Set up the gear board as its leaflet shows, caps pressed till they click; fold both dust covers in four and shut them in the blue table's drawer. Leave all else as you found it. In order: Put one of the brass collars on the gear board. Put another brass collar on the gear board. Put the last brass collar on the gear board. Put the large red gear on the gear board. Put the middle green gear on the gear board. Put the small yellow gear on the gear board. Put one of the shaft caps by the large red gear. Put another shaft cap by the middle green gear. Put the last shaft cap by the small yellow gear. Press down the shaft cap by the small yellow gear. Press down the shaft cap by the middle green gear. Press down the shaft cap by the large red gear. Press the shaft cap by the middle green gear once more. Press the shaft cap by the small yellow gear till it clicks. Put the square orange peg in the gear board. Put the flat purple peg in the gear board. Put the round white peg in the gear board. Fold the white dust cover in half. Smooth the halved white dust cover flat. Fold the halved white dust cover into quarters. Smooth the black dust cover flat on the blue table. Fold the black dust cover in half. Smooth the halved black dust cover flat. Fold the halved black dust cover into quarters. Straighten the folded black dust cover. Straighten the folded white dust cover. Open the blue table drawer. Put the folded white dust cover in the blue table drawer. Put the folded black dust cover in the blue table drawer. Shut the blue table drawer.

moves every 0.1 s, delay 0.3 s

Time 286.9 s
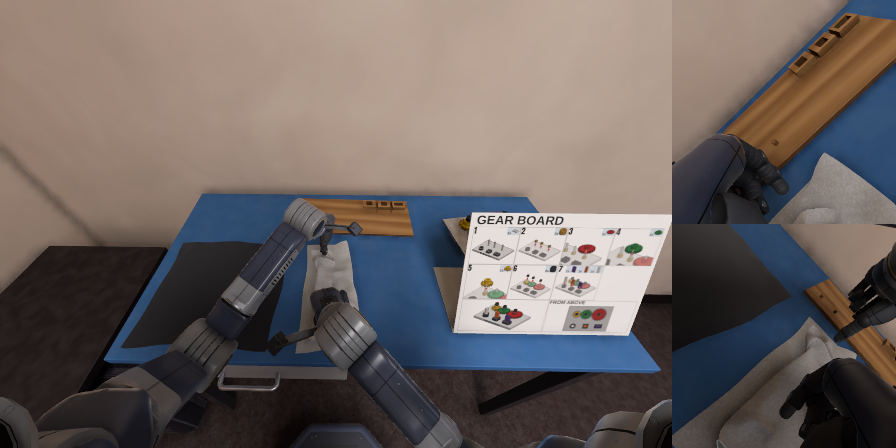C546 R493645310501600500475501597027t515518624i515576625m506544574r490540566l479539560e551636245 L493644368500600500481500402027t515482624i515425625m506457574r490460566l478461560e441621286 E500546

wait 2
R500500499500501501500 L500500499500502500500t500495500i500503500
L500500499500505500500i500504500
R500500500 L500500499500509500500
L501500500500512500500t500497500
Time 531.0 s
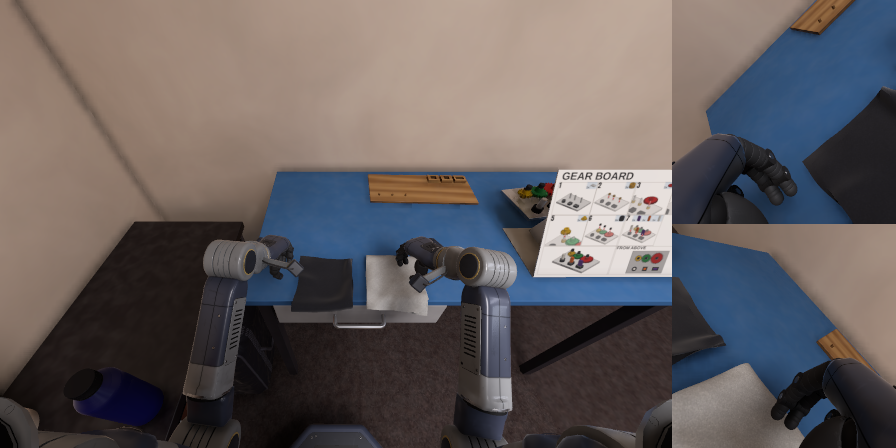C546 R546638341495599513463486592031t515523624i523570625m506570625r490540566l479539559e556635247 L465640344501600506479506402030t515476624i523431625m506430625r490459566l479461559e450635250 E500546

B448472500
B445470501
B443469501
B442469501
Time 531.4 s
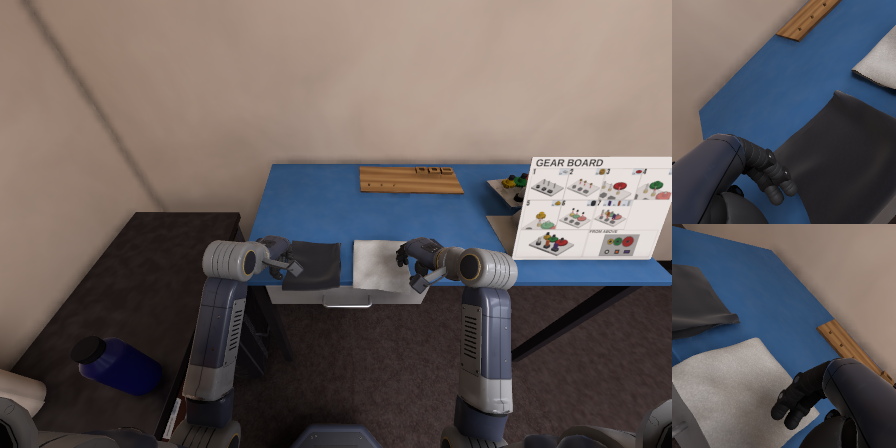C546 R545638342495599513463486592031t515523624i523570625m506570625r490540566l479539559e556636247 L465640344501600507479507402030t515476624i523431625m506430625r490459566l479461559e450635250 E500546

B443469501
B446471501
B450473500
B456477500
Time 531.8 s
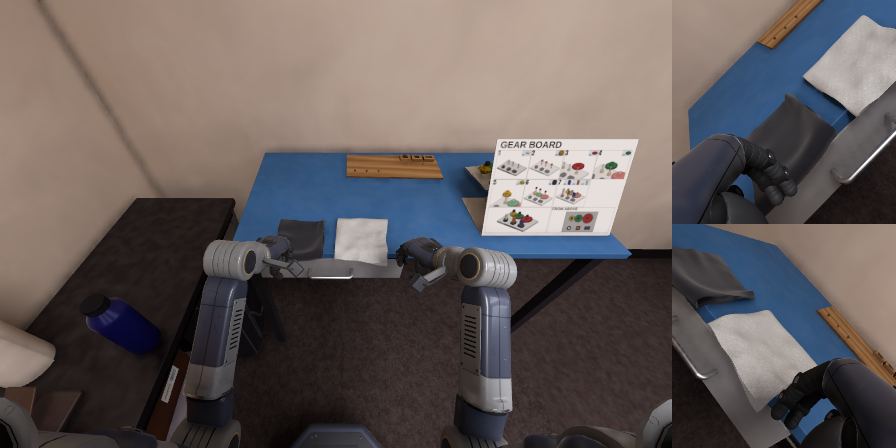C546 R545638342495599513463486592031t515523624i523570625m506570625r490540566l479539559e555636247 L465640345501600507479507402030t515476624i523431625m506430625r490459566l479461559e449635251 E500546

B464480500
B472485500
B481490501
B490495501
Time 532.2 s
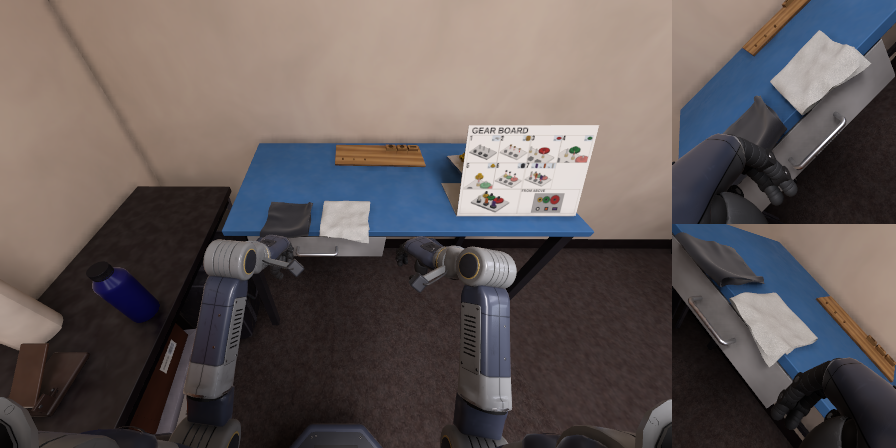C546 R545638343494599513463486592031t515523624i523570625m506570625r490540566l479539559e554636250 L465640345501600507479507402030t515476624i523431625m506430625r490459566l479461559e448635253 E500546

hold
L498501501
hold
hold
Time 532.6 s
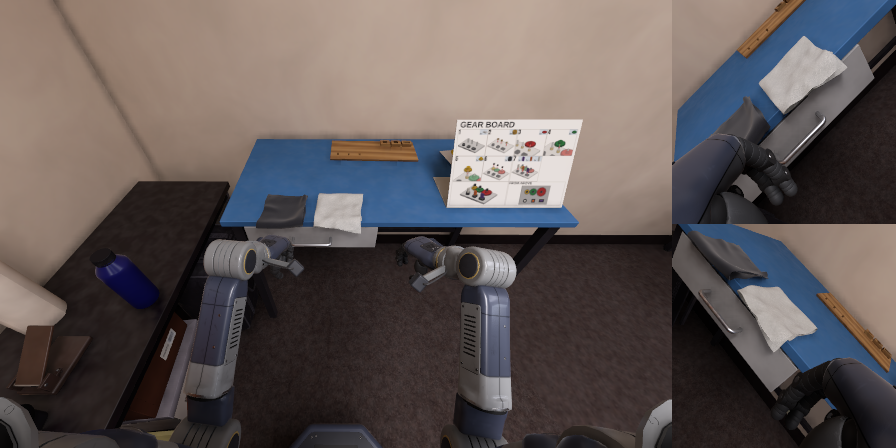C546 R545638343495599513463486592031t515523624i523570625m506570625r490540566l479539559e553636252 L465640345501600507479507402030t515476624i523431625m506430625r490459566l479461559e447635255 E500546

hold
hold
hold
hold
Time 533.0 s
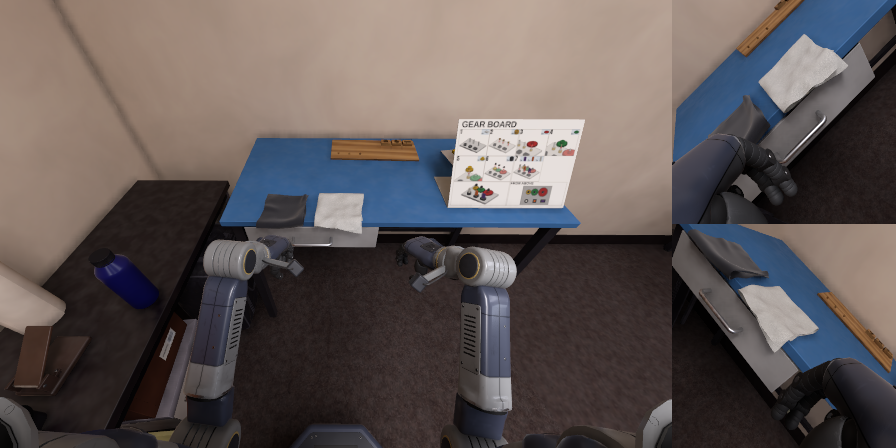C546 R545638342495599513463486592031t515523624i523570625m506570625r490540566l479539559e554636250 L465640344501600507479507402030t515476624i523431625m506430625r490459566l479461559e448635254 E500546

hold
R500503499e500504501 L500503499e500504500
R500509498e500510500 L500509498e500510500
R500516498e500516501 L500516498e500516501
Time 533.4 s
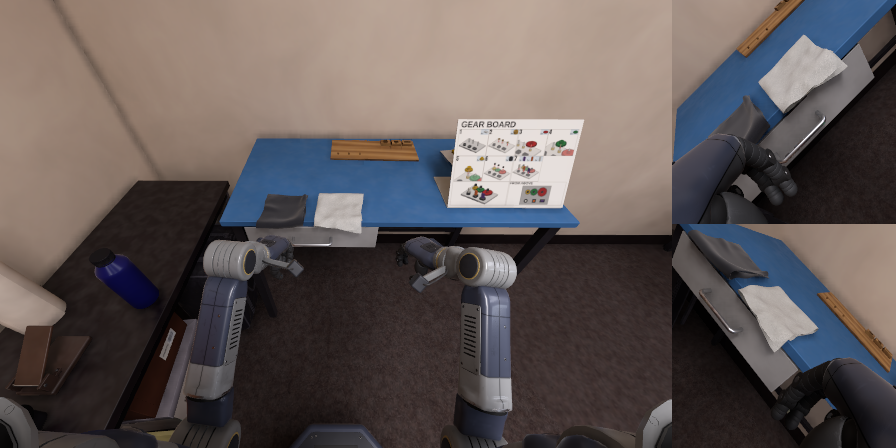C546 R545638342495599513463486592031t515523624i523570625m506570625r490540566l479539559e554635250 L465640345501600507479507402030t515476624i523431625m506430625r490459566l479461559e448635254 E500546

R500521499e500520500 L500521499e500520500
R500525500e500521498 L500525500e500521498
R500524500e500520498 L500524500e500520498
R500521499e500520499 L500521499e500520499
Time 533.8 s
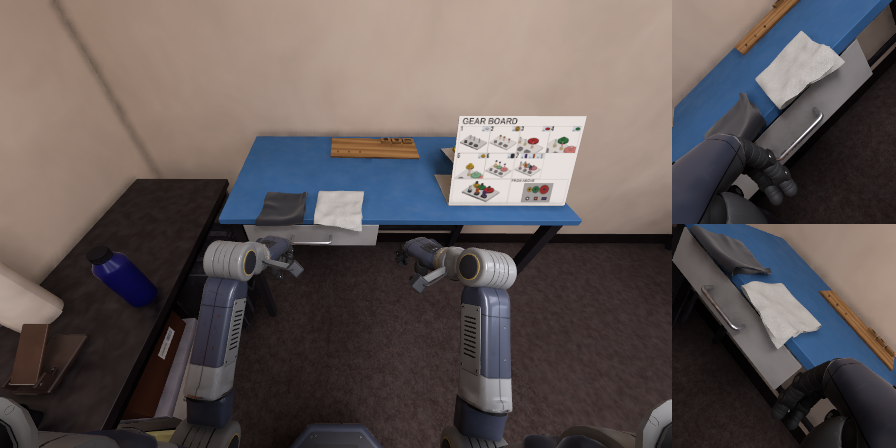C546 R545638342495599513463486592031t515523624i523570625m506570625r490540566l479539559e554637250 L465640344501600507479507402030t515476624i523431625m506430625r490459566l479461559e448636253 E500546

R499520498e500520500 L500519499e500520500
R499518499e500520501 L500518499e500520501
R500518499e500520502 L500518499e500520501
R500519499e500520501 L499519499e500520501
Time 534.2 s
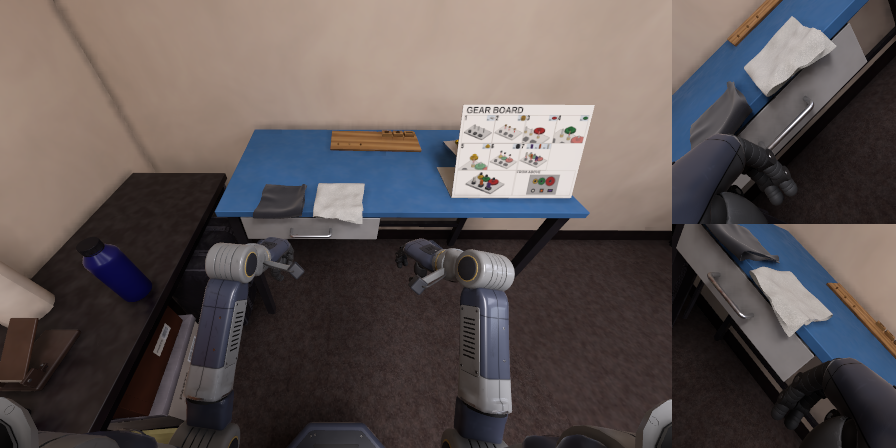C546 R545640342495599513463486592031t515523624i523570625m506570625r490540566l479539559e554637249 L465642345501600507479507402030t515476624i523431625m506430625r490459566l479461559e448636253 E500546

R500519499e500520501 L499519499e500520501
R500520499e500520501 L500520499e500520500
R500519499e500520501 L500519499e500520501
R500519499e500520501 L500519499e500520501
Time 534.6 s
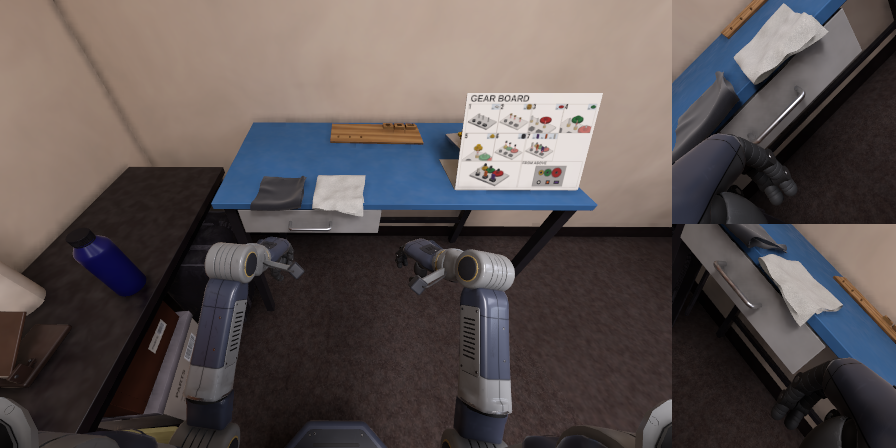C546 R545640342495599513463486592031t515523624i523570625m506570625r490540566l479539559e554637249 L465642345501600507479507402030t515476624i523431625m506430625r490459566l479461559e448636253 E500546

R500519500e500520501 L500519499e500520501
R500518500e501520502 L500518499e500520502
R500514499e501520505 L500514499e500520505
R500507499e500513504 L500507500e500513505
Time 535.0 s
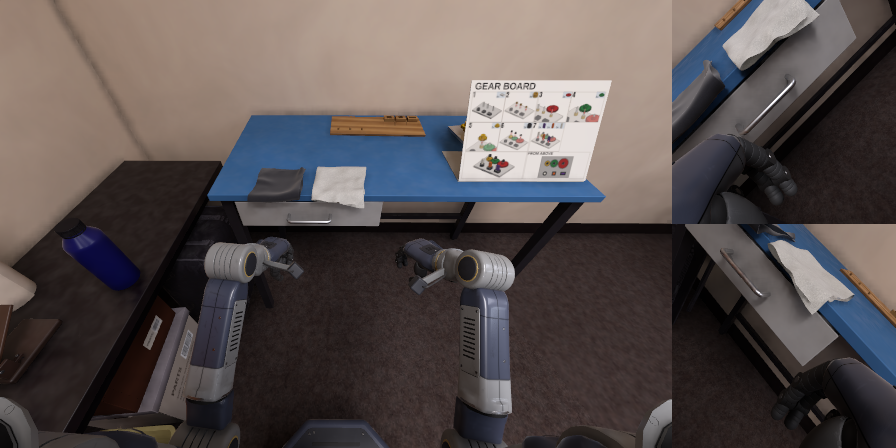C546 R545640342495599513463486592031t515523624i523570625m506570625r490540566l479539559e554637249 L465642344501600507479507402030t515476624i523431625m506430625r490459566l479461559e448636253 E500546

hold
L500500499
hold
hold
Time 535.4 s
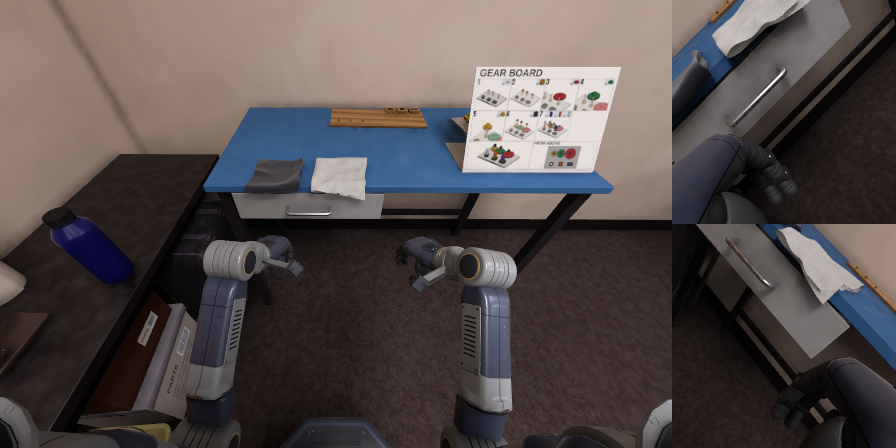C546 R545638342495599513463486592031t515523624i523570625m506570625r490540566l479539559e554635251 L465639345501600507479507402030t515476624i523431625m506430625r490459566l479461559e448635254 E500546

hold
R499497500501500500500 L500499501501500500500
R499491501502500501500 L501497503502500499500
R498483504503501501500 L502494507505499499500
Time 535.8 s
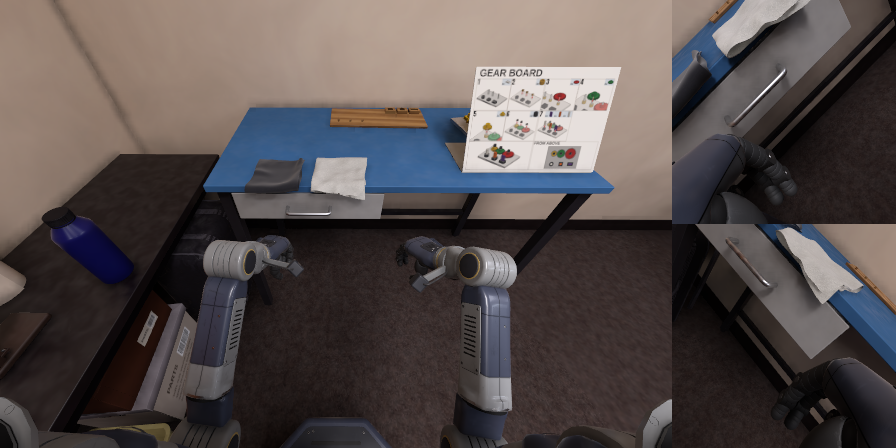C546 R545638342495599513463486592031t515523624i523570625m506570625r490540566l479539559e554636251 L465640345501600507479507402030t515476624i523431625m506430625r490459566l479461559e448635254 E500546

R496478506505501502500 L502491511507499499500
R494475508506501502500 L503490513508499498500
R493473510507501503500 L504490516510499498500
R492473511508501503500 L505491518511499498500
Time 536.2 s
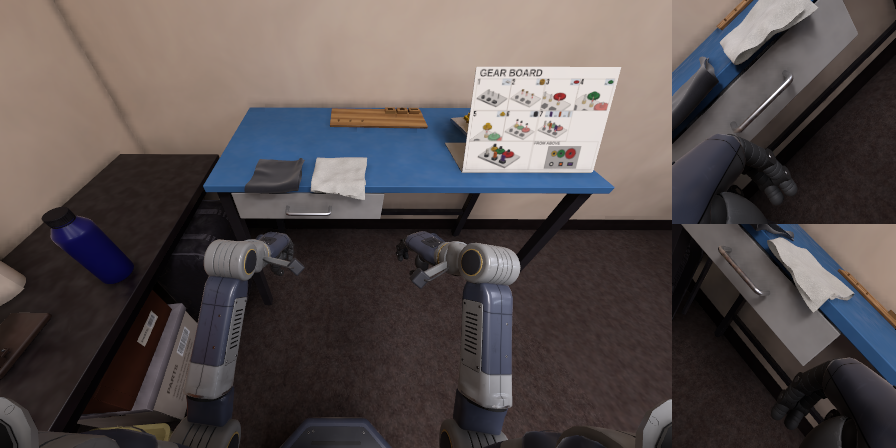C546 R544632344493598518464481591031t515523624i523570625m506570625r490540566l479539559e554635254 L466638348502599513480513403030t515476624i523431625m506430625r490459566l479461559e448635254 E500546

R491475513508501503500 L505493518511499497500
R490477515509500504500 L504496519511499497500
R488479516510500504500 L504498519511499498500
R487482517511501504500 L505499519511499498500
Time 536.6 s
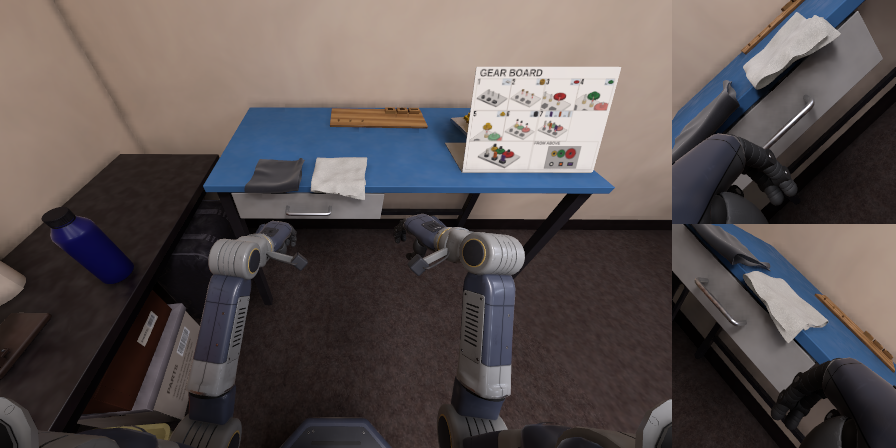C546 R541620350489595529466469589031t515523624i523570625m506570625r490540566l479539559e554634259 L468634357505596528482529406030t515476624i523431625m506430625r490459566l479461559e448635254 E500546

R486484519511501504500 L505500520511499498500
R485486519511501504500 L504500520511498498500
R485487520512501504500 L504500520511498498500
R484489520512500504500 L505500520511499498500
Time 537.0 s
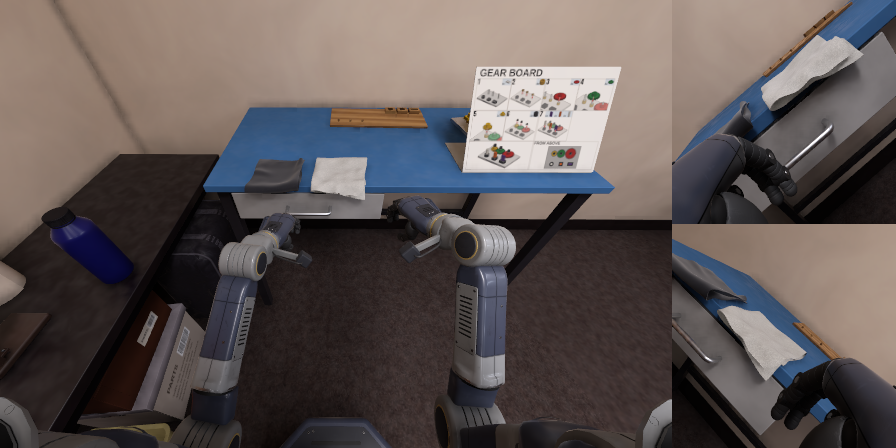C546 R535612359484589543469454583031t515523624i523570625m506570625r490540566l479539559e554633262 L470633366508590543485544411030t515476624i523431625m506430625r490459566l479461559e448635254 E500546

R484491521512500504500 L505500520510499499500
R484493520511501504500 L504501518509499499500
R485495518510501504500 L503500515508499499500
R489497513508500503500 L502500510505500499500
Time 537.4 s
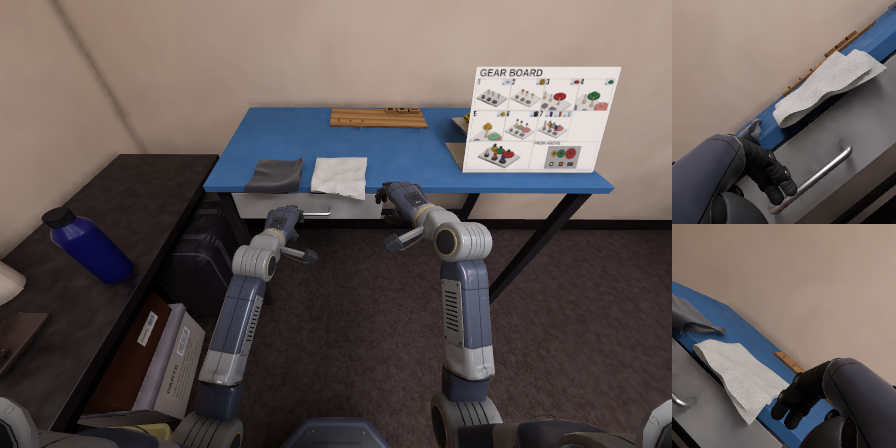C546 R528607369479579558473439574031t515523624i523570625m506570625r490540566l479539559e552633263 L472633376509582556487557419030t515476624i523431625m506430625r490459566l479461559e449635255 E500546

R493498508505500501500 L501500505503500499500
hold
hold
L500499499
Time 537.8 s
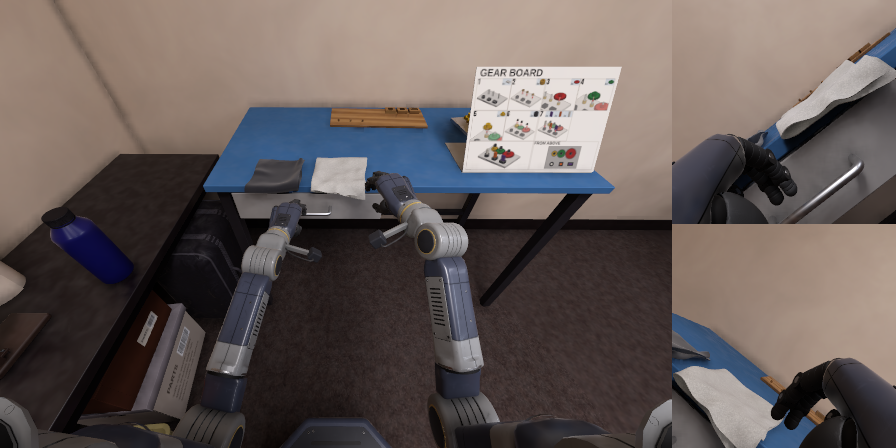C546 R523605375476571566476430567031t515523624i523570625m506570625r490540566l479539559e552633263 L473633381509577563489564424030t515476624i523431625m506430625r490459566l479461559e449634257 E500546

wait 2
L501500501
L501500504
L502500508
L503501511
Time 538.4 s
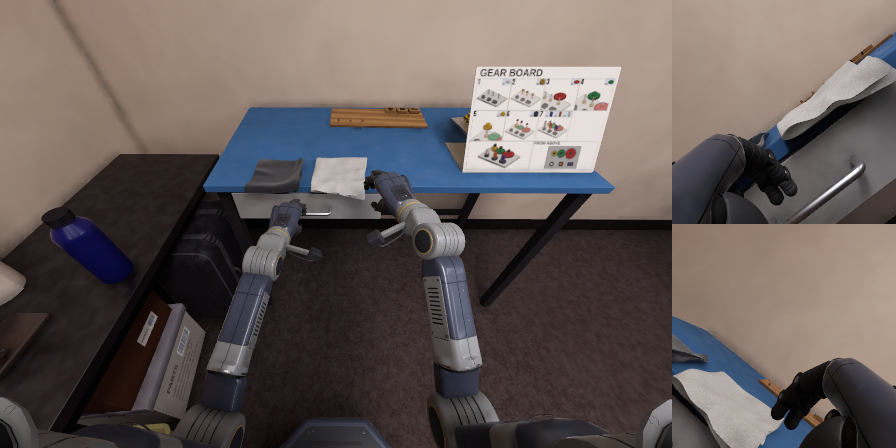C546 R523605376477571566476430567031t515523624i523570625m506570625r490540566l479539559e552633263 L473633382509577563489564424030t515476624i523431625m506430625r490459566l479461559e449634257 E500546

L504503512
L503505513
L503506513
L503507512
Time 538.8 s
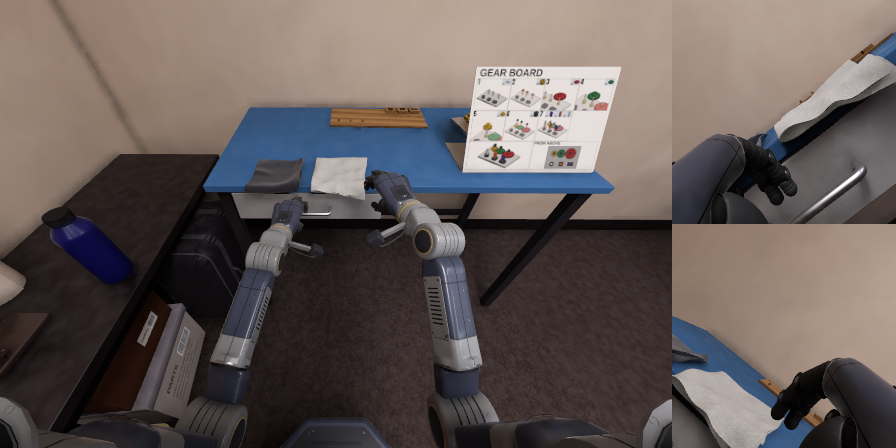C546 R523605375477571566476430567031t515523624i523570625m506570625r490540566l479539559e552633263 L474634386509577563489564424030t515476624i523431625m506430625r490459566l479461559e450633261 E500546

L503508511
L503509511
L502510509
L502509507
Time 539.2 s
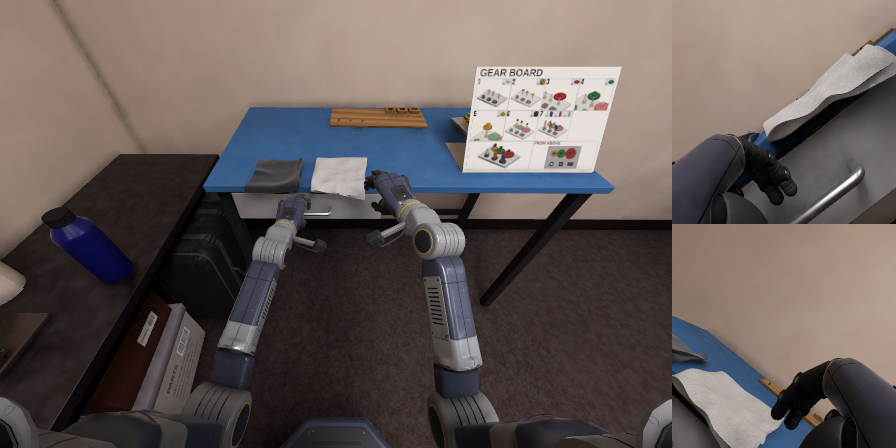C546 R523605375477571566476430567031t515523624i523570625m506570625r490540566l479539559e552633263 L476637392510577563489564424030t515476624i523431625m506430625r490459566l479461559e451632266 E500546

L501507504
L501504502
hold
hold
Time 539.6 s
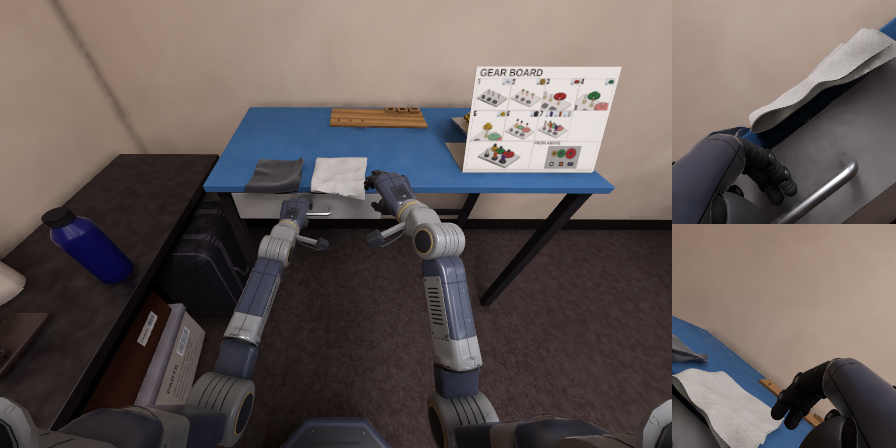C546 R523605375477571566476430567031t515523624i523570625m506570625r490540566l479539559e552633263 L477642396509577563489564424030t515476624i523431625m506430625r490459566l479461559e452631268 E500546

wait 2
Lt500497500i500504500m500504500
Lt500496500i500505500m500505500
Li500505500m500505500
Lt500497500i500505500m500505500
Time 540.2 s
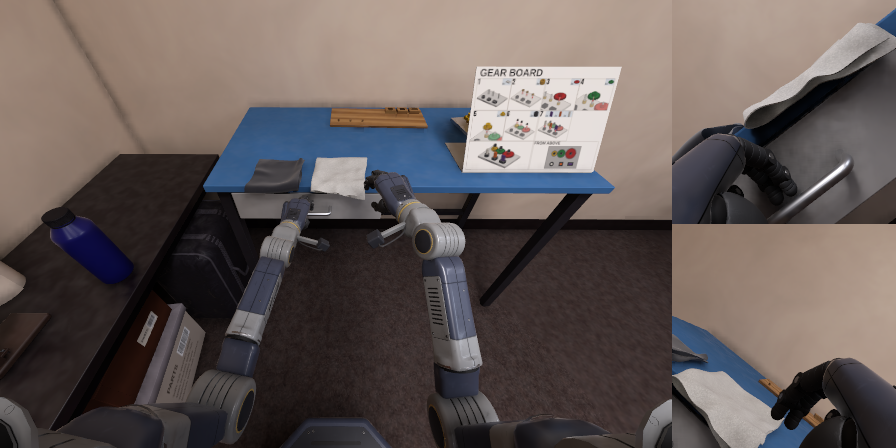C546 R523605375477571566476430567031t515523624i523570625m506570625r490540566l479539559e552633263 L477643396509577563489564424030t515476624i523431625m506430625r490459566l479461559e452630269 E500546

Lt500497500i500505500m500505500
Li500501499m500505500
Lt500497500i500500499m500505500
Lt500497501m500500499
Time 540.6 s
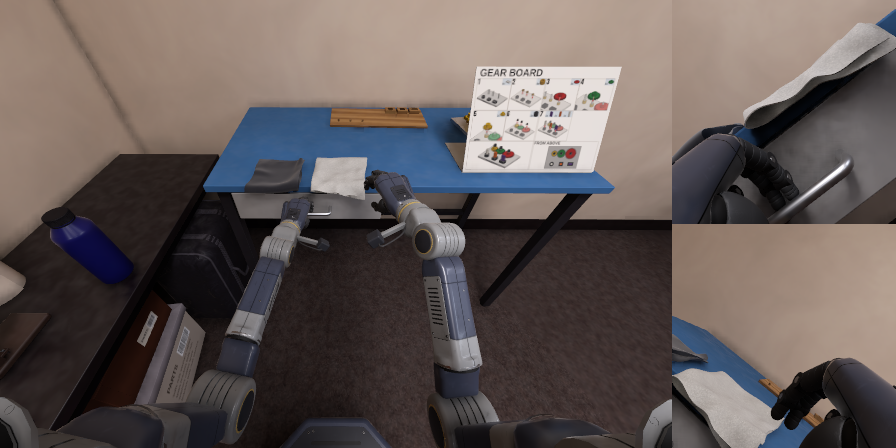C546 R523605375477571566476430567031t515523624i523570625m506570625r490540566l479539559e552633263 L477642396509577563489564424019t515471624i524436626m506437625r490459566l479461559e452630269 E500546

L500500499t500497500m500499499
Lt500496500i500499500
Lt500495500
hold
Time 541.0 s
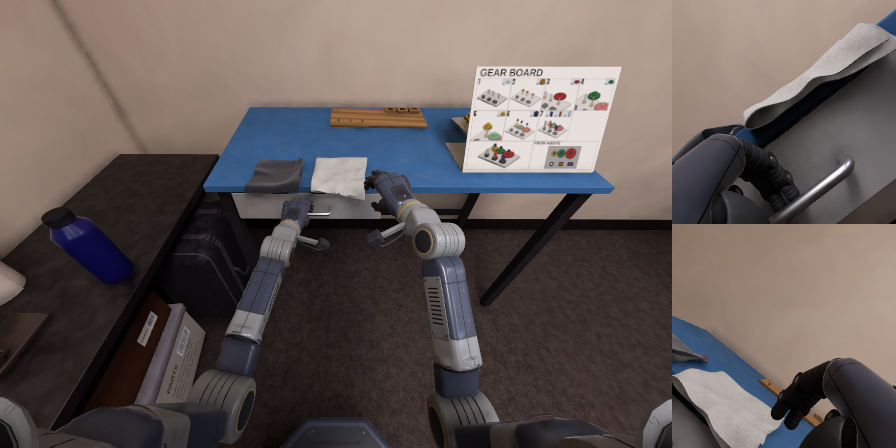C546 R523605375477571566476430567031t515523624i523570625m506570625r490540566l479539559e552633263 L477642396509577563489564424015t515468625i524436625m507439625r490459566l479461559e452630269 E500546

Lt500496500
Lt500495500
hold
Lt500494498i500503500m500503499
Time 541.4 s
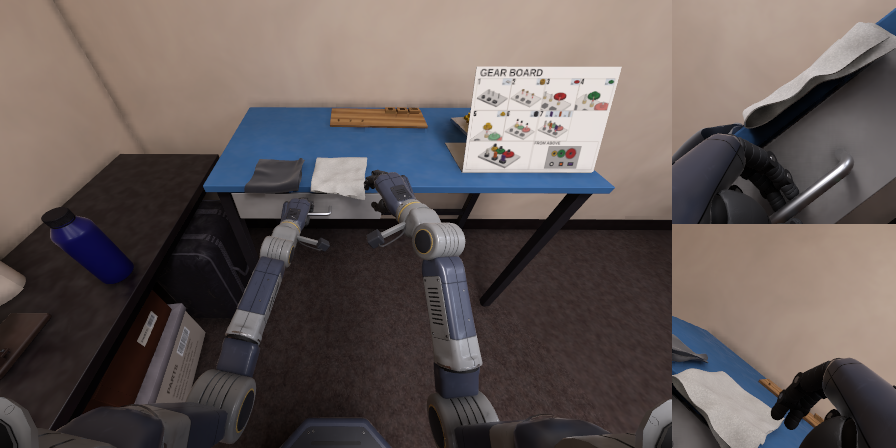C546 R523605375477571566476430567031t515523624i523570625m506570625r490540566l479539559e552633263 L477643396509577563489564424011t515463625i524435625m507438625r490459566l479461559e452630269 E500546

Lt502482492i499509497m499509496r500500498l500500498
Lt504471485i498515495m499515493r500500497l501500497
Lt504469483i497516494m499516492r500500497
Lr500500497l501499497
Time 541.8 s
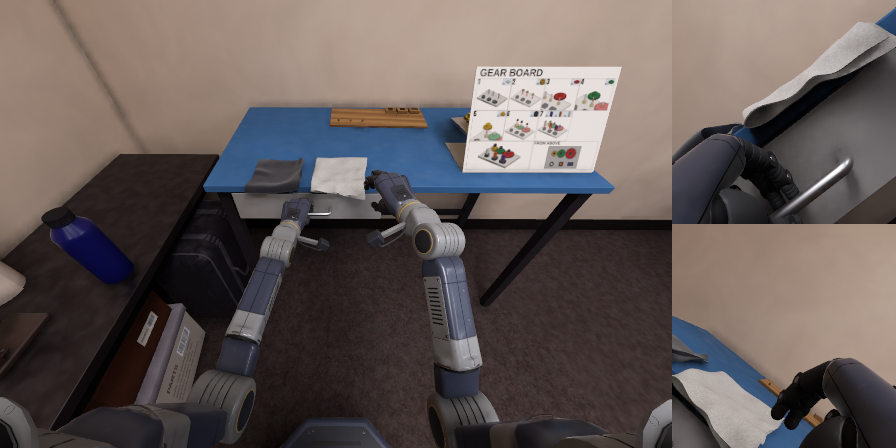C546 R523605375477571566476430567031t515523624i523570625m506570625r490540566l479539559e552633263 L477643396509577563489564424007t515460624i524436625m506439625r490459565l479461559e452630269 E500546

Lm499516493r500500497
Li499516494r500500497l500500498
Lr500500497l500500498
hold
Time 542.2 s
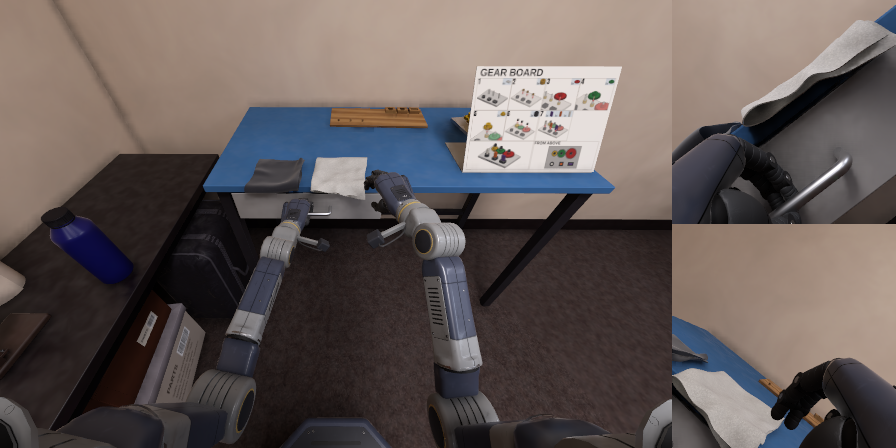C546 R523605375477571566476430567031t515523624i523570625m506570625r490540566l479539559e552633263 L477643396509577563489564424005t516458623i522437625m507439624r490460561l479460555e452630269 E500546

L500497496t503470484r500499498l500499498
L500497494
L500497490
L500497487r499499498l500499499
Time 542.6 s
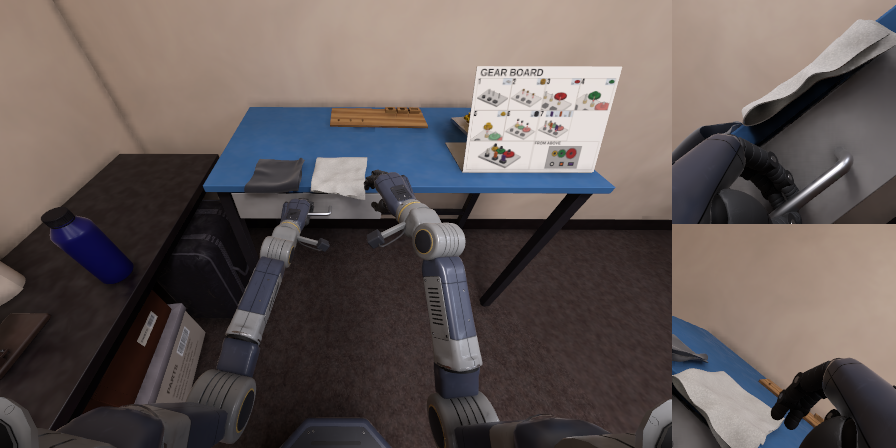C546 R523605375477571566476430567031t515523624i523570625m506570625r490540566l479539559e552633262 L477643396509577563489564424005t516458623i524437625m507440625r490459558l479460553e452630268 E500546

L500497484
L500497483
L500497484
L500497484
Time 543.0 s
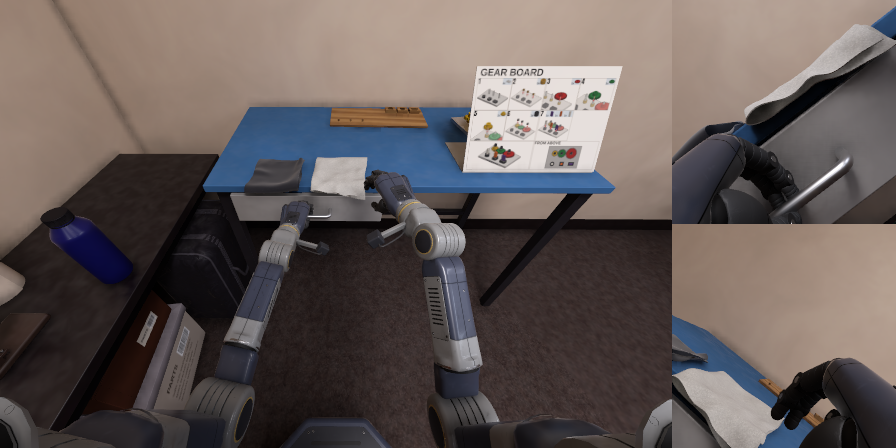C546 R523605375477571566476430567031t515523624i523570625m506570625r490540566l479539559e552633262 L477643392509577563489564424005t516458624i524437625m507440625r490458556l478459551e451632264 E500546

L500497484
L500497483
L500497483
L500497483
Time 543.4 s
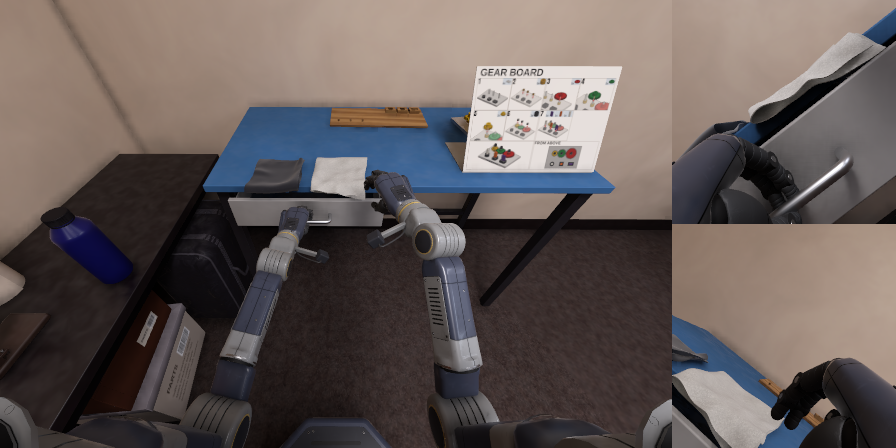C546 R523605375477571566476430567031t515523624i523570625m506570625r490540566l479539559e552633262 L477643386509577563489564424005t516458624i524437625m507440625r490458556l478459551e451634259 E500546

L500497484
L500497484
L500498484
L500498483
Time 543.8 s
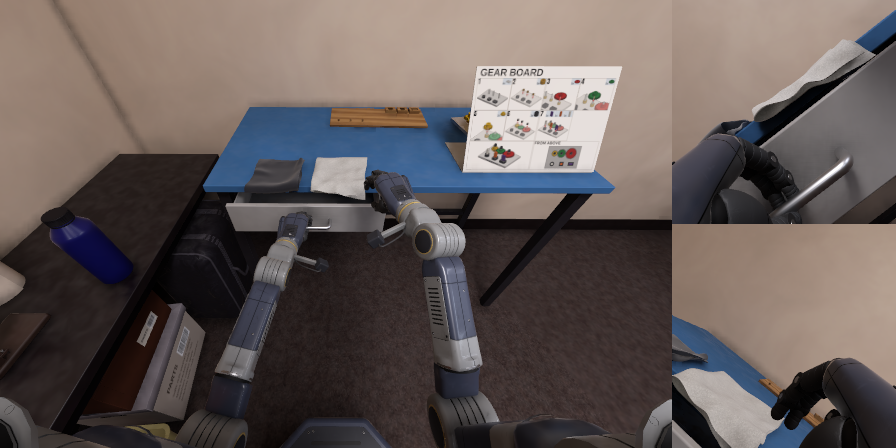C546 R523605375477571566476430567031t515523624i523570625m506570625r490540566l479539559e552633262 L477643380509577563489564424005t516458624i524437625m508440625r490458556l478459551e450635253 E500546

L500497483
L500498484
L500498484
L500498483
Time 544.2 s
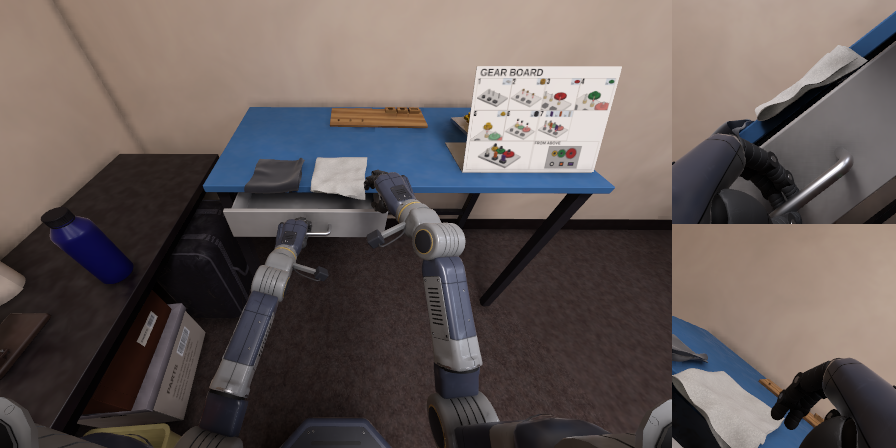C546 R523605375477571566476430567031t515523624i523570625m506570625r490540566l479539559e552633263 L477643374509577563489564424005t516458624i524437625m508440625r490458556l478459551e449636247 E500546

L500498483
L500498484
L500498484
L500498483
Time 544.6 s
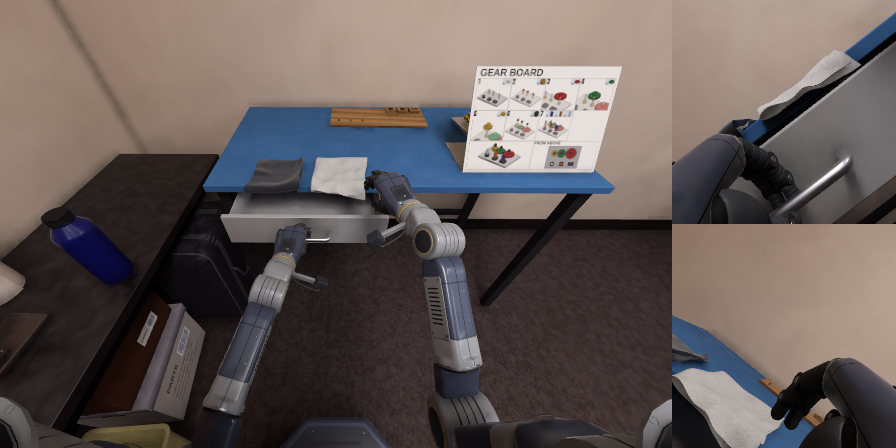C546 R523605375477571566476430567031t515523624i523570625m506570625r490540566l479539559e552633263 L476643368509577563489564424005t516458624i524437625m508440625r490458556l478459551e448636242 E500546

L500498484
L500498485t502471484m498516491r500499500
L500498488
L501498492
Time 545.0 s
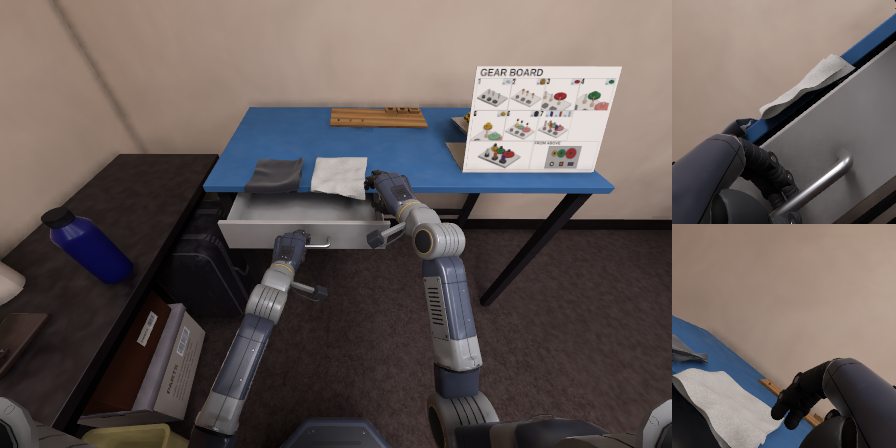C546 R523605375477571566476430567031t515523624i523570625m506570625r490540566l479539559e552633263 L476643362509577563489564424005t516458624i524437625m508440625r490458556l478459551e446636236 E500546

L501498495
hold
hold
hold
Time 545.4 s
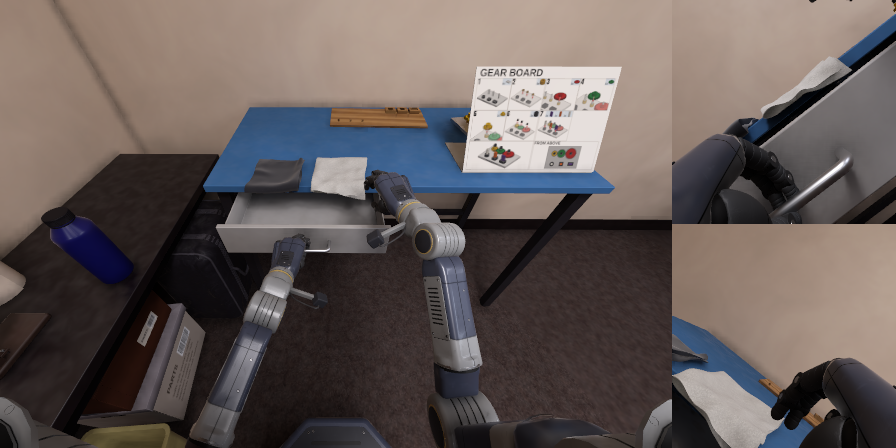C546 R523605375477571566476430567031t515523624i523570625m506570625r490540566l479539559e552633263 L477643359509577563489564424004t516458623i524438625m508440625r490457556l478458551e446636234 E500546

L500498495
L500498493
L500498489
L500498485
L500498483
L500498483
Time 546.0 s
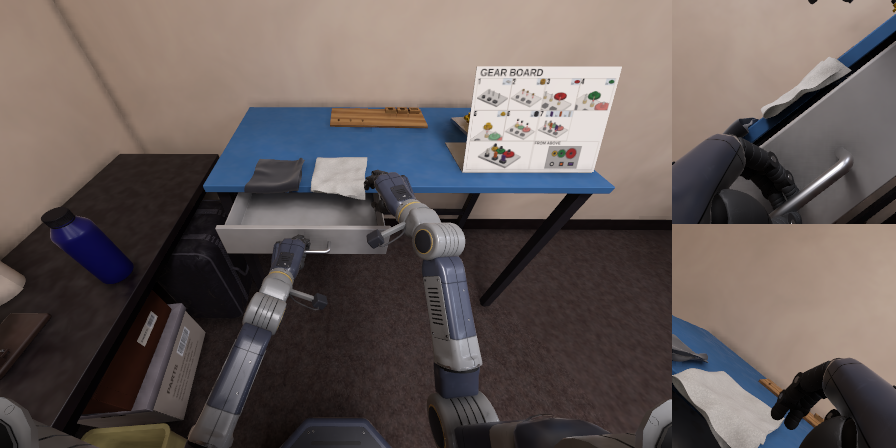C546 R523605375477571566476430567031t515523624i523570625m506570625r490540566l479539559e552633263 L476643358509577563489564424004t516458623i524438625m508440625r490457556l478458551e445636232 E500546

L500498483
L500498483
L500498483
L500498483
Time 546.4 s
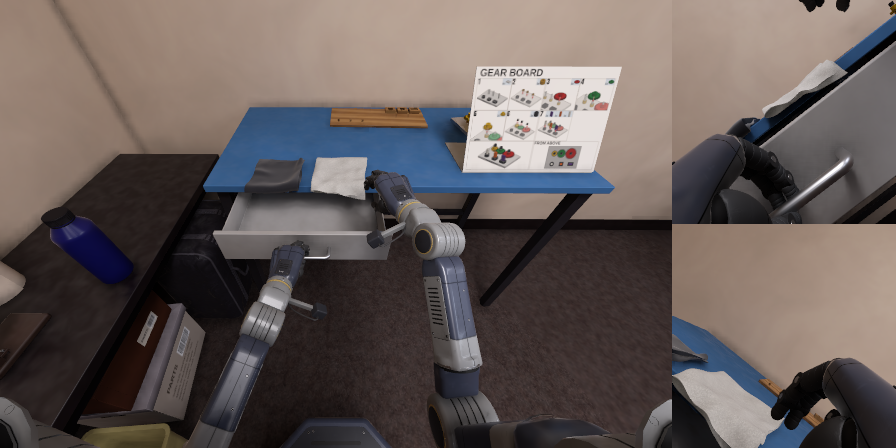C546 R523605375477571566476430567031t515523624i523570625m506570625r490540566l479539559e552633263 L476643352509577563489564424004t516458623i524438625m508440625r490457556l478458551e444635226 E500546

L500498483
L500498484
L500498487
L500498491
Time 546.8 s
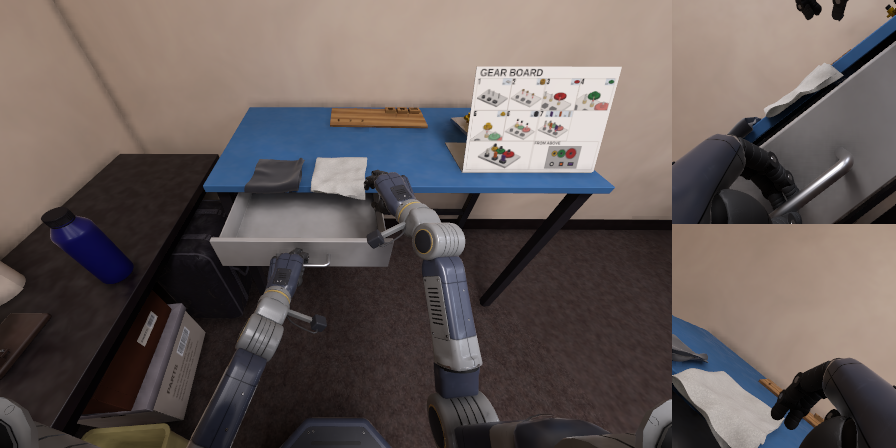C546 R523605375477571566476430567031t515523624i523570625m506570625r490540566l479539559e552633263 L476643346510577563489564424004t516458623i524438625m508440625r490457556l478458551e442633220 E500546

hold
hold
L500498497
hold
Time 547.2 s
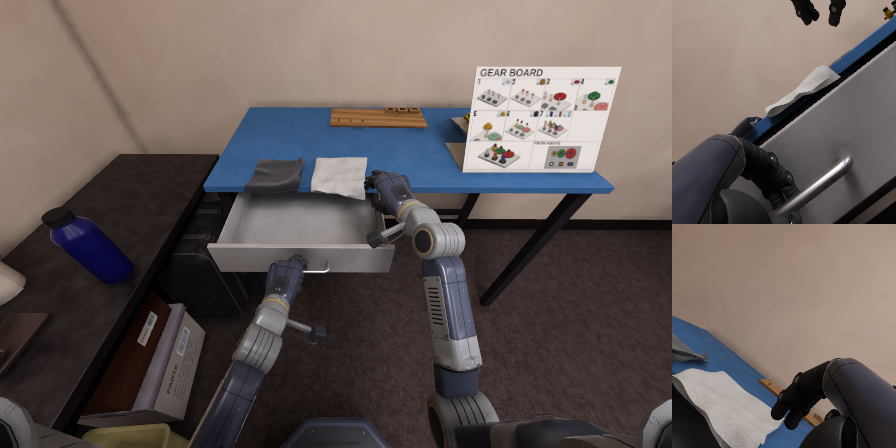C546 R523605375477571566476430567031t515523624i523570625m506570625r490540566l479539559e552633263 L476643342509577563489564424004t516458623i524438625m508440625r490457556l478458551e442632217 E500546

hold
L500498496
L500498495
L500498492
L500498490
L500498488t502471485i497515495m497516491
L500498488
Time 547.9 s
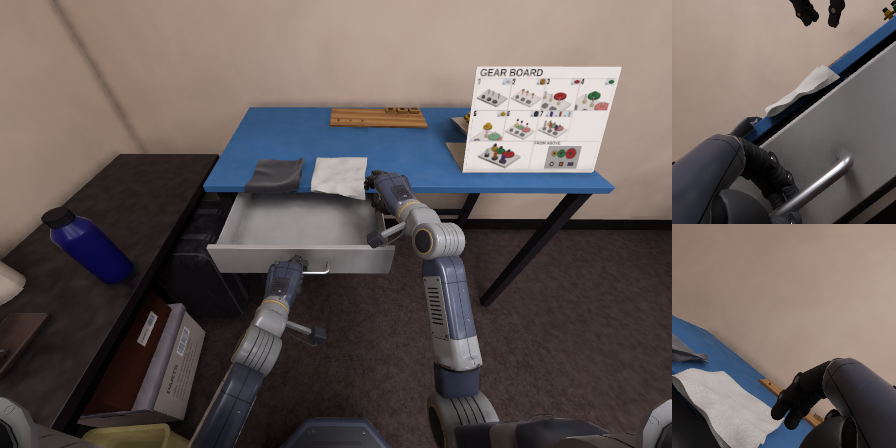C546 R523605375477571566476430567031t515523624i523570625m506570625r490540566l479539559e552633263 L476643341509577563489564424004t516458623i524438625m508440625r490457556l478458551e442632216 E500546

L500498488
L499498488
L499498487
L500498487e497496490
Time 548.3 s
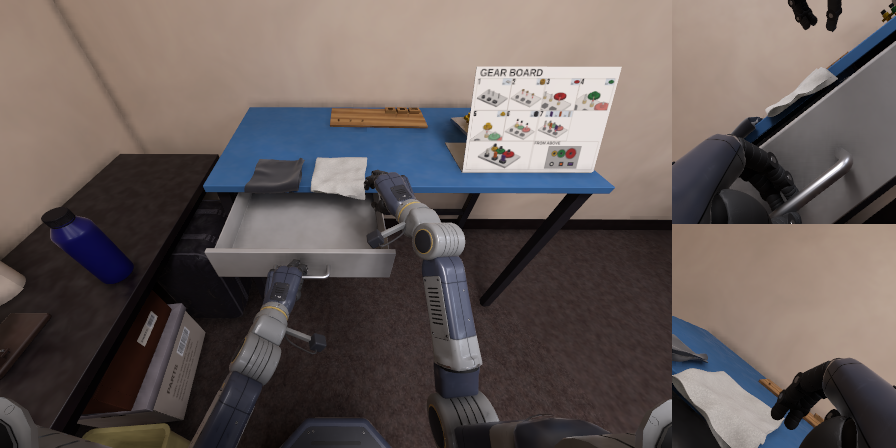C546 R523605375477571566476430567031t515523624i523570625m506570625r490540566l479539559e552633263 L477643337510577563489564424004t515458623i523437625m505440625r490457556l478458551e441630212 E500546

L499498488
L499498490
L499498492
L499499494
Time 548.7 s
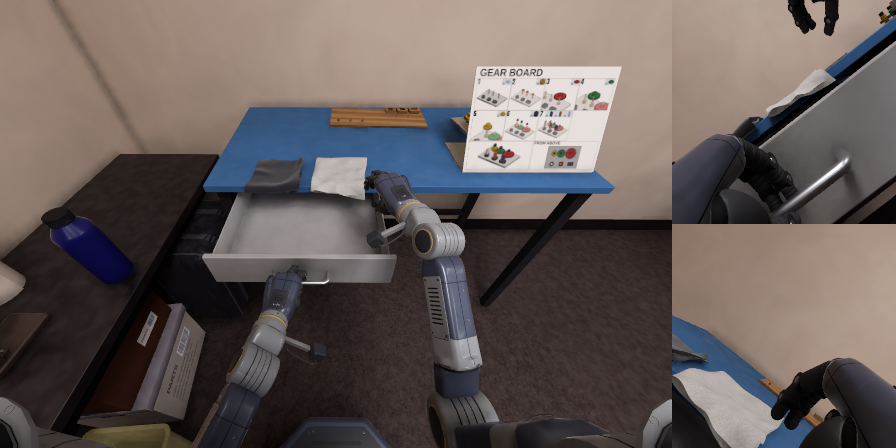C546 R523605376477571566476430567031t515523624i523570625m506570625r490540566l479539559e552633263 L477643333510577563489564424004t515458623i523438625m505440624r490457556l478458551e441628207 E500546

L499499495
hold
hold
Lt502472486i498515494
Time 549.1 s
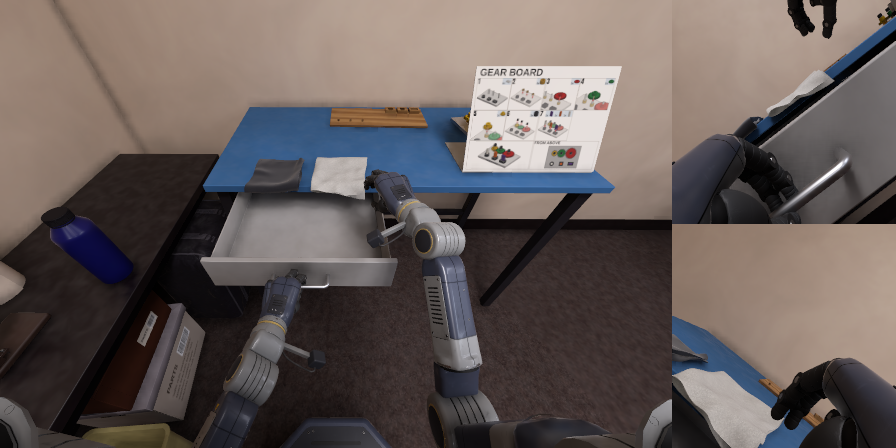C546 R523605376477571566476430567031t515523624i523570625m506570625r490540566l479539559e551633263 L477643331510577563489564424004t515458623i523437625m505440624r490457556l478458551e441627205 E500546

hold
L499498496
L499498495
L499499492
L499499489
L499498487
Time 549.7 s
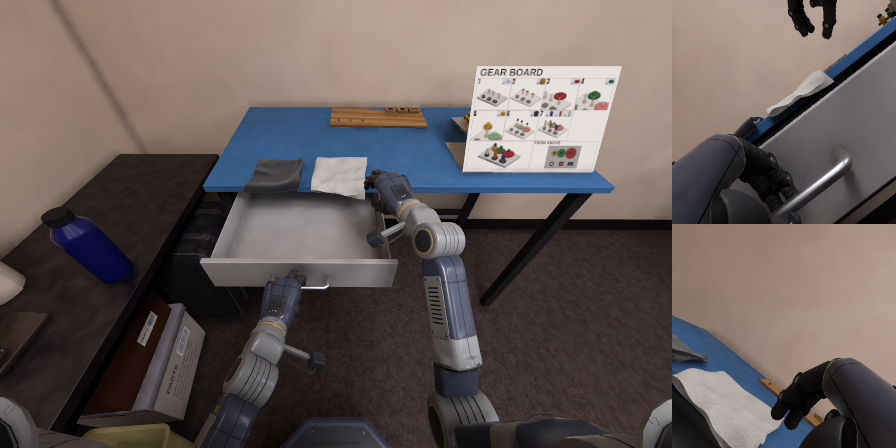C546 R523605376477571566476430567031t515523624i523570625m506570625r490540566l479539559e551633263 L477643330510577563489564424004t515459624i523438625m505441624r490457556l478458551e441627205 E500546

L499498487
L499499487
L499499487
L499499488
